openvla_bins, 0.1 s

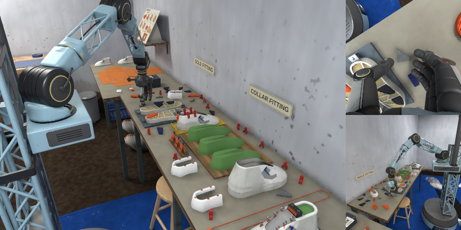R -191 -103 1762, 2 90 44, 15 -43 89, 49, tips 0 -37 176, 30 35 178, 0 35 178, -30 35 178. Base. Camera 717, -3 -90 -44

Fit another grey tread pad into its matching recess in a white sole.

128 130 129 128 128 128 82 128 128 128 128 128 128 128 128 128 128 128 128 128 128 128
